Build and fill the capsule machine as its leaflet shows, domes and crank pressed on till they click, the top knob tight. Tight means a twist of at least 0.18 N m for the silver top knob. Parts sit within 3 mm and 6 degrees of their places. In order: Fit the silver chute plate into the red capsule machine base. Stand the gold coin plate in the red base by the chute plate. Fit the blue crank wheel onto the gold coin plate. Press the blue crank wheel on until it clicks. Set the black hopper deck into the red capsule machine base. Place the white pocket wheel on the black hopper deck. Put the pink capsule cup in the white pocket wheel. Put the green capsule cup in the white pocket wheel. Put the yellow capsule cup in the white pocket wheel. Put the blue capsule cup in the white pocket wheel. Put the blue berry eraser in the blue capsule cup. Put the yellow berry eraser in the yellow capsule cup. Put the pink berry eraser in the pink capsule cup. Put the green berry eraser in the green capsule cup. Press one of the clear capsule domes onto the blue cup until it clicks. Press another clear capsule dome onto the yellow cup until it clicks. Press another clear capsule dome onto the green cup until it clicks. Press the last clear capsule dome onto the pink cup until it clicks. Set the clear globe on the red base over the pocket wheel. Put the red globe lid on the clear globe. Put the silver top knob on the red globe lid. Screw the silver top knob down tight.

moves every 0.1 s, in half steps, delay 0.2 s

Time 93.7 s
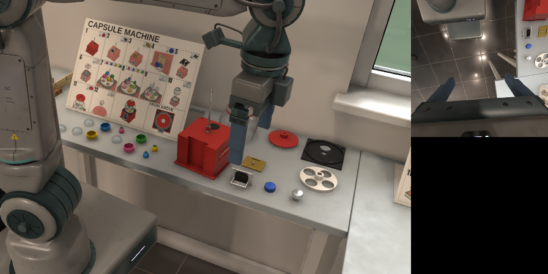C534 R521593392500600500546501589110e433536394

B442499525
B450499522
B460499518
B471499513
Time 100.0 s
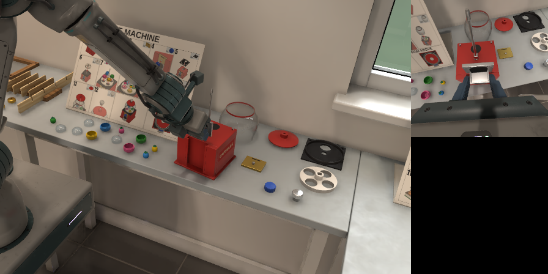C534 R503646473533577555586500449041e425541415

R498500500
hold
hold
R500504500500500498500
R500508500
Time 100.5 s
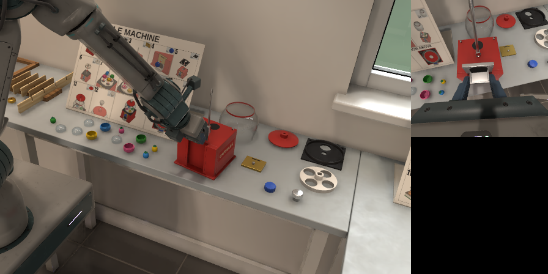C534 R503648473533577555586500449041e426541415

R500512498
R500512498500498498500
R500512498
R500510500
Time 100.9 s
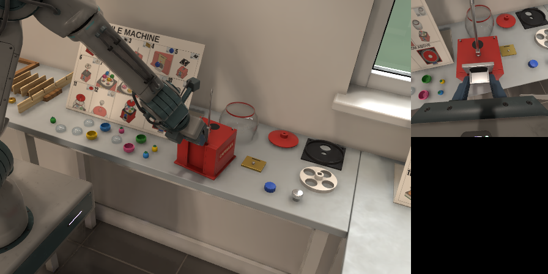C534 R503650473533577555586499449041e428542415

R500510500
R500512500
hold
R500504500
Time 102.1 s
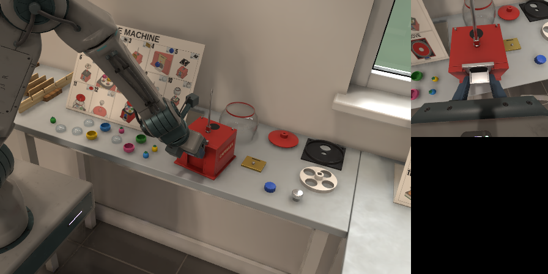C534 R503661473533577555586499450041e438546413

R500546500
R500532500
R500516500
hold
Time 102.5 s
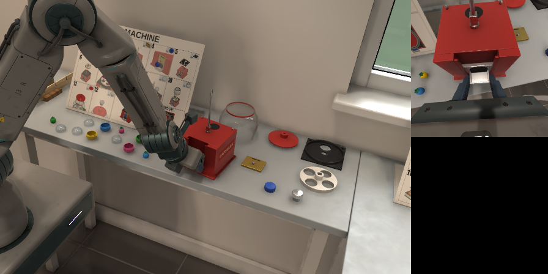C534 R503672473533577555586499450041e447551416

hold
R500502500500500500511
hold
hold
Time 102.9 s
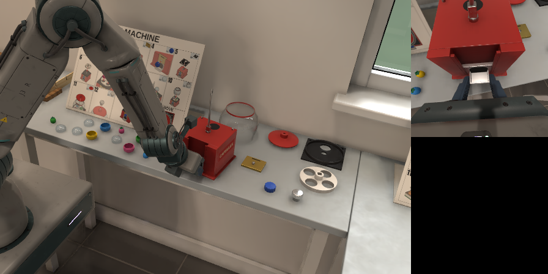C534 R503674473533576555586499450041e448552418

hold
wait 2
R492480485
R486460470498496498500
R488446454491480489500
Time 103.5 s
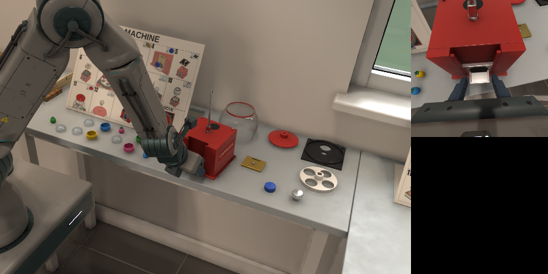C534 R503674473533576555586499450052e448552418

R496446449480462479500
R510456451470442470500
R519468458464428463500
R529480465463418461500
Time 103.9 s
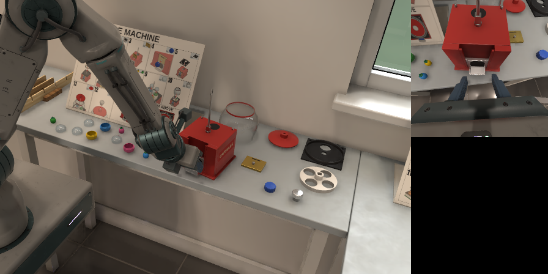C534 R501665465532578554592489462052e439546411

R530486470465416461500
R532490474466414463500
R531492478468412466500
R533494482470412466500
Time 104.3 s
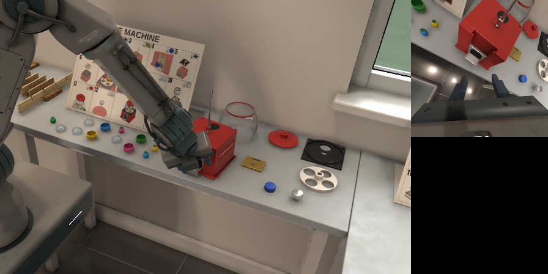C534 R506660457525584549590462519052e436545411

R534494484472412466500
R538494489476410469500
R541492493477408471472
R540492499479408473500
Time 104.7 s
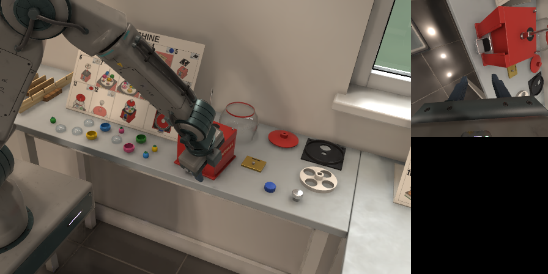C534 R512658453516589543549455574052e440547411

R542494503481408473500
R541494511483408476500
R542494517485406476500
R537492525487404478500
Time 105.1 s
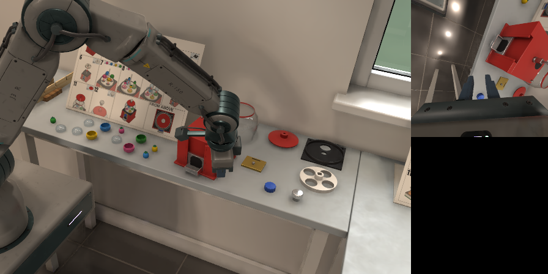C534 R521657452507593537484465592024e448552410

R534492531490404481500
R529494538492404483500
R529494544494404483500
R524494549496404485500e545544526
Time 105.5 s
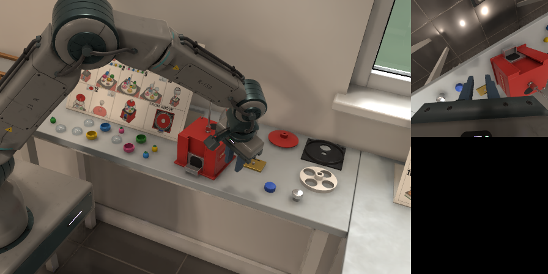C534 R529655457499596530425480563024e457559410

R522494551500404488500
R521498555501402490500
R523500555503402490500
R523504557505402493500
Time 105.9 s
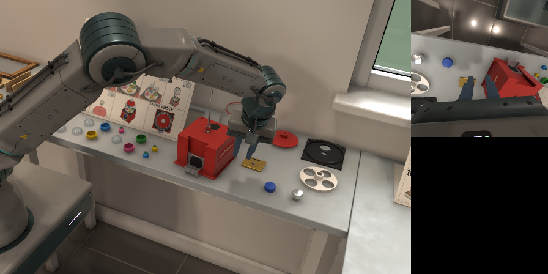C534 R534654466490597523401490501024e467568414

R525508558507404495500
R529522556508410497500
R532538552508420497500
R525550538506444497500
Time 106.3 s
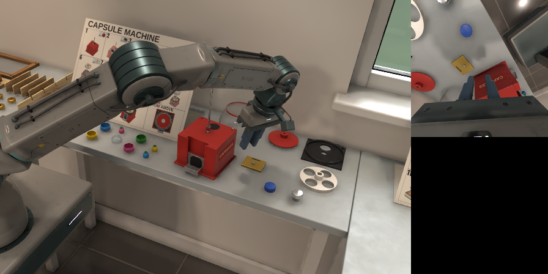C534 R539654478481597516423495437024e477583423

R518550520504470499500
R509532507
R504514502
R500500502500500498500
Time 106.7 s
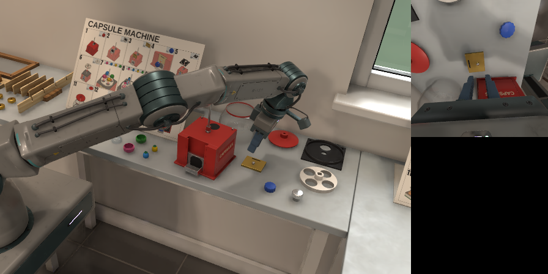C534 R545663485477597511455499411024e483601434

hold
hold
R500526498
R498550498
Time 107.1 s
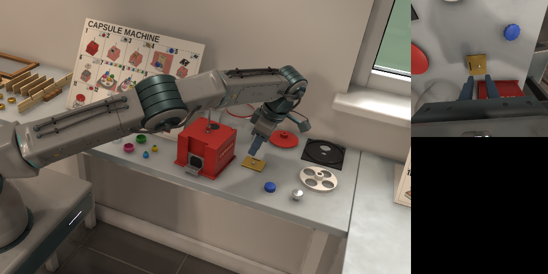C534 R545665486477597511456500410024e483602435

R498556498
R500538500
R500520500
hold
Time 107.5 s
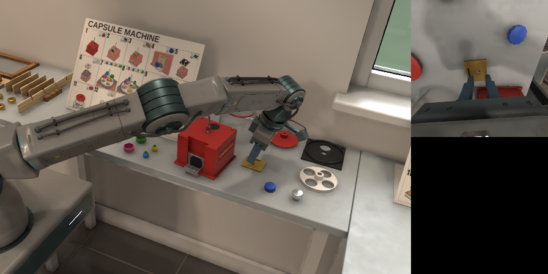C534 R545673486477597511456500410024e484604434

hold
hold
R500500500500500500476
hold
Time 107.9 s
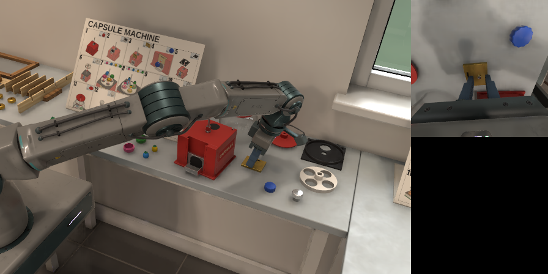C534 R545675486477597511456500410025e485605434

hold
hold
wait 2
R497472496502506500500
R493446489504514499500
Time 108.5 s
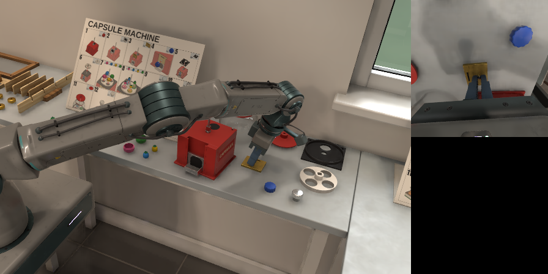C534 R545675486477597511456500410007e485605434

R485426474507534493500
R477428459509556491500
R471432446512574485500
R468442437512586481500
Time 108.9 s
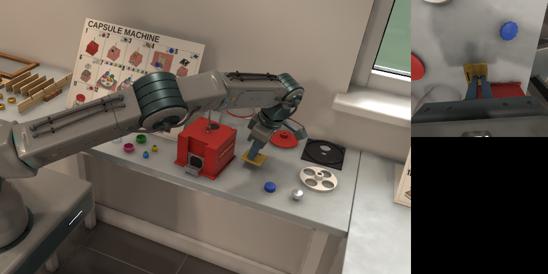C534 R544667484481597516447503416007e482595427

R462454435511592479500
R458462436507596479500
R455470440503596478500
R453474444497594477500
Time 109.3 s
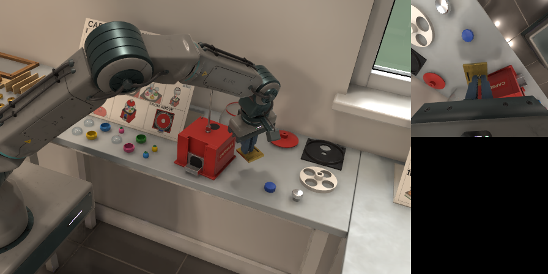C534 R537655472506596528410518459007e465566411

R451480445495590479500
R448484451492584481500
R446492453490580483500
R441500454486578486500
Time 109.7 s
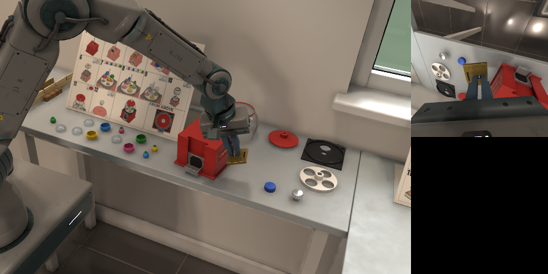C534 R527650460536592513408533522007e441548419

R438506452483578488500
R432510449481584488500
R426514446477588489500
R422518446475592493500
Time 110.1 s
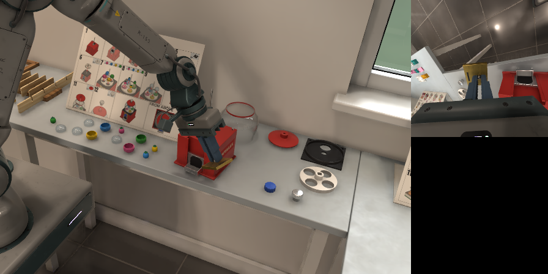C534 R515649451545588483437545563007e427543431

R420520444474592495500
R418520445474592499500
R418520449473592505500
R421520456475594509500
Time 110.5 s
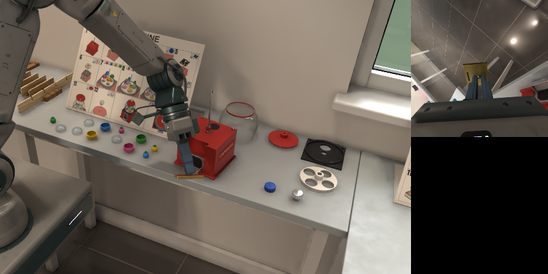C534 R499653440527580446487558580007e426546441

R426520462476596513500
R432520479478598515500
R442520497481598520500
R452520516485598522500
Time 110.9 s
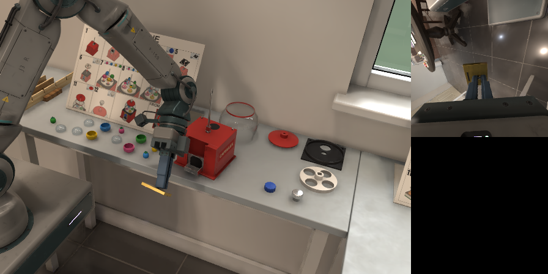C534 R483657430482570430533571562007e436554449

R462518527489598525500
R469516540493598527500e577562494
R476512547496598528500
R487506553501598526500
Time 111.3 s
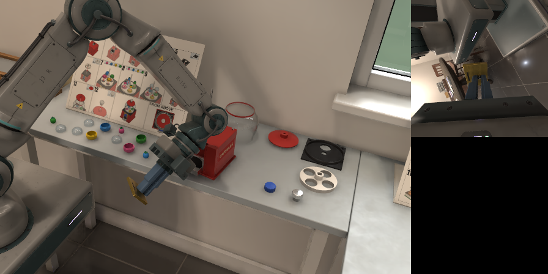C534 R473660432431557455553582523007e451565451

R501496555505598527500
R519484559511596526500
R534470563515596524500e531498427
R548458565518594520500e518478406
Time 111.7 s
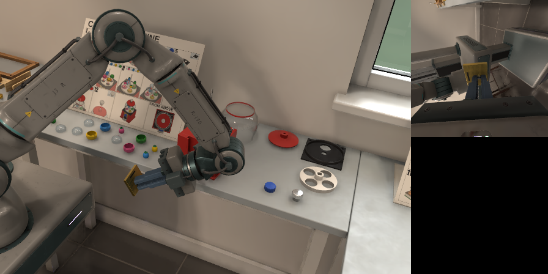C534 R470662442410542511541591488007e463573445

R560448564520592517500e501468415
R568444565520592515500
R570444565523590511500
R572446566525590507500
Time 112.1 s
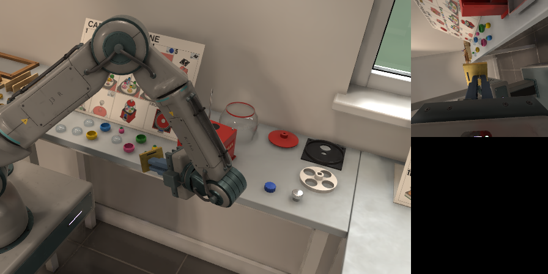C534 R479654455432526569516596479007e466569429

R572450566526590503500
R569466561522584499500e469472504
R562486554521574497500e484488518
R545514540515554496500e507512523
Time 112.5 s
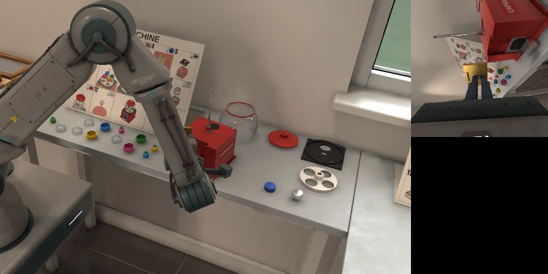C534 R493644468486510599500599490007e459562424

R527534524508532497500
R513530510504514499500
R505514505
hold
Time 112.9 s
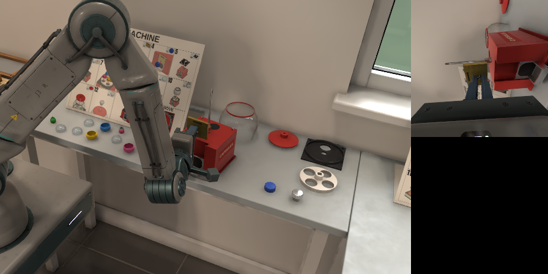C534 R502645476525500597500600500007e459562427

hold
hold
R500500502
R499502506498498500500
R499506506
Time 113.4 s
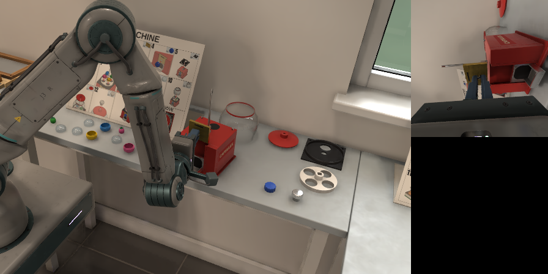C534 R503647476527500596500600500007e461564428

R498510502
R498512498
R500512498
R500510500
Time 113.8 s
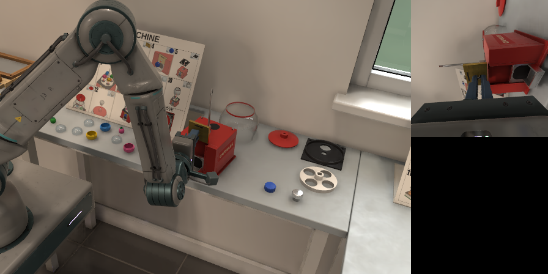C534 R503648477527501596500600499007e461564428

R500504502500498500500
hold
hold
hold
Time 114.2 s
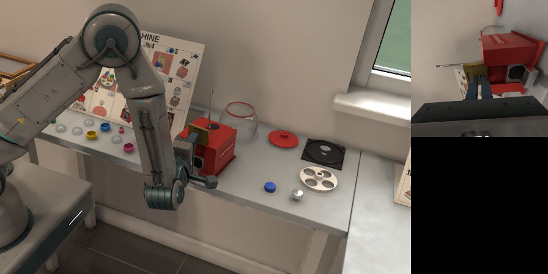C534 R503650477526501596500600499007e463566429

R500526500
R500550500
R502558500e539548513
R500542500e527536513
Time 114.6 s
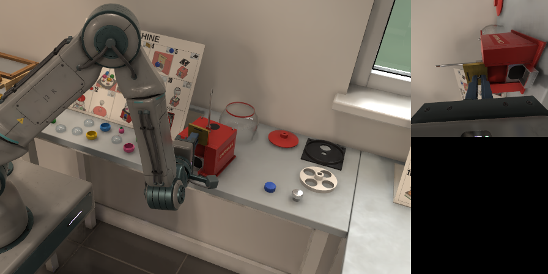C534 R503651477526501597500600499007e464567429

R500522500
hold
R500500500
hold
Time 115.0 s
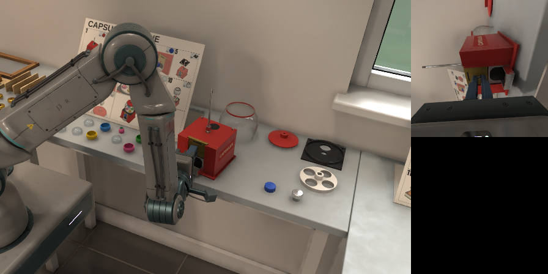C534 R503660477526500597500600500007e470575431

R500500502500500500511
hold
hold
hold
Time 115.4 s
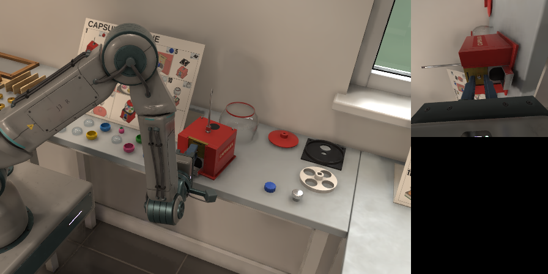C534 R503660477526501597500600499018e470575431

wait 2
R495500477
R490496452498496502500
R494488433487482504500
R502482434477462507500
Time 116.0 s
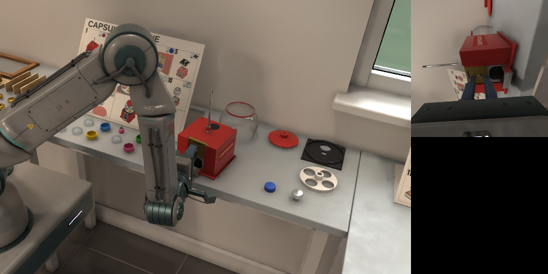C534 R502661474525501597500600499018e470575430

R515484443463442507500e478474495
R526490455451428506500e488490519
R532494472443422501500e500508534
R535498480444420495500e511526542
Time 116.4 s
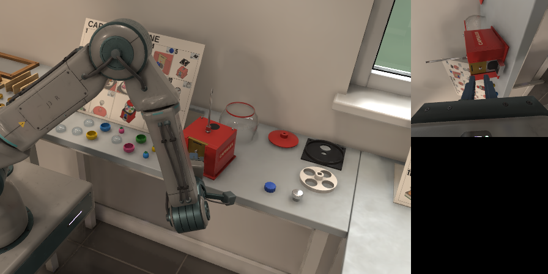C534 R503658462496520598499598480018e467570425

R536502486445418487500e516540550
R539504491448418481526e517548557
R541504493451420476500e515548560
R545504496455420470500e508546562
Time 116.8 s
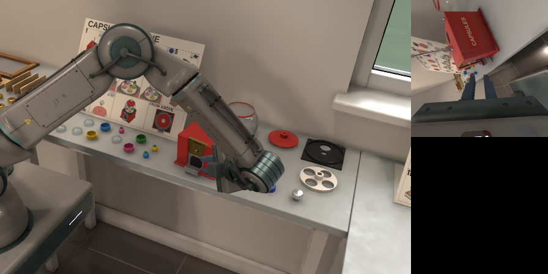C534 R511657457449556566524582449018e469574433

R553502499460420465500e500542563
R560500502465420461500
R574498505469420456500
R588494509476422455500
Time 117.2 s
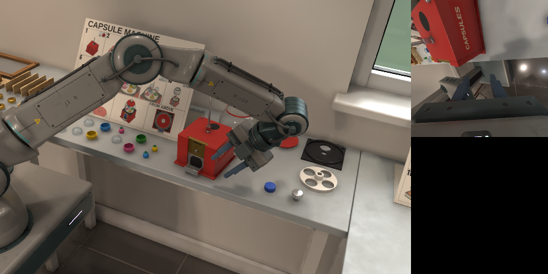C534 R521657456442581512568556452044e471584445

R599492513482424453500
R603496513488426454500
R597510512491434457500
R585526513497444463500
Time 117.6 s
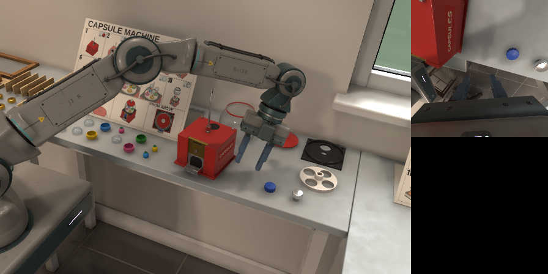C534 R540656457475593473597523491044e469589455

R559544510499460474500
R534552504502476486500
R512540502501490494500
hold
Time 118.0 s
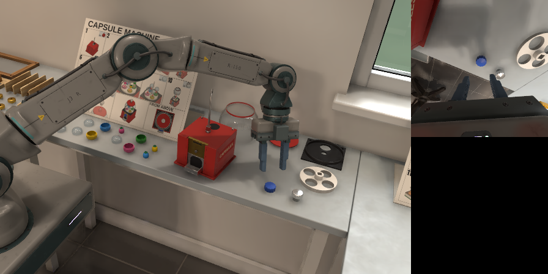C534 R555662459507594466597502524044e467590459

hold
hold
R500528498
R499552496
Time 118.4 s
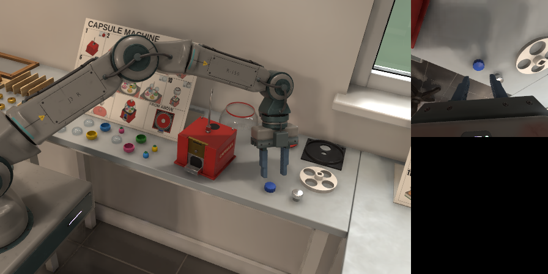C534 R556665459509594467596500526044e466591460

R499558496
R500538498
R500518500
hold
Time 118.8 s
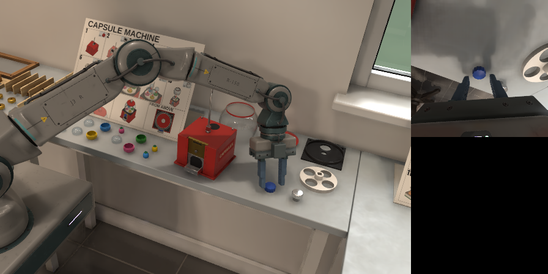C534 R556674459509594467596500526044e467594461

hold
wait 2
R500500500500500500460
R500500500500500500460
R500500500500500500467
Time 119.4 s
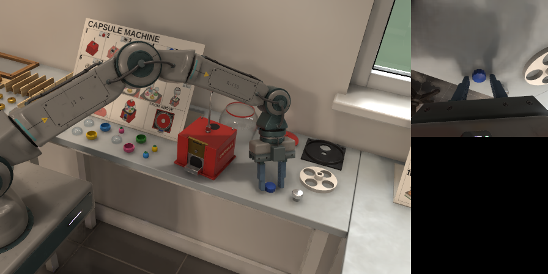C534 R556675459509594467596500526044e468595461

hold
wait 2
R494474499504502501500
R486446498510506503500
R463428493528514506500
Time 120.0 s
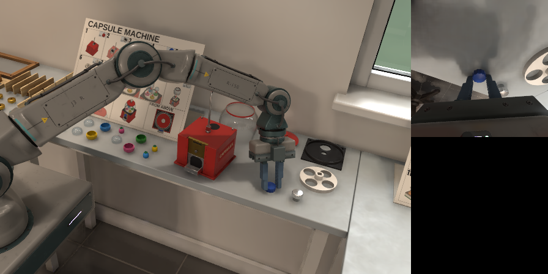C534 R556675459509594467596500526029e468595461

R439434490545524510500
R415448487563532510500
R403464488573536509500e447380407
R397478489578538506500
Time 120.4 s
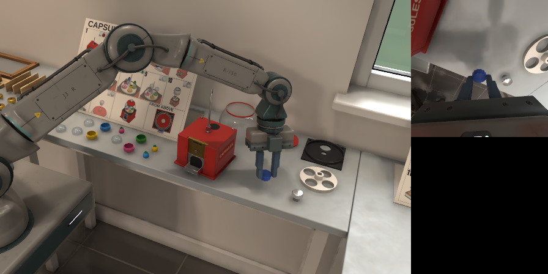C534 R549664458504599483598499517029e463580455

R398486491579540500500
R400494495575538495500
R403500500572536491500
R410504507568534487500
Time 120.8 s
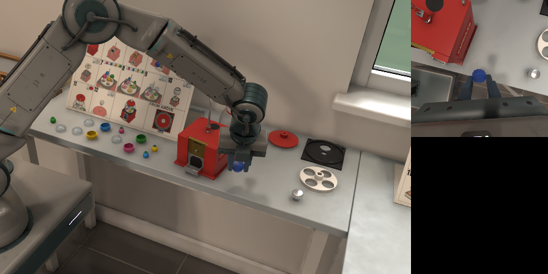C534 R528659457504594535600499491029e451557434

R416506511563532484500e485482413
R421510520559532481500e507500432
R431514532555530479500
R452518542545526478500
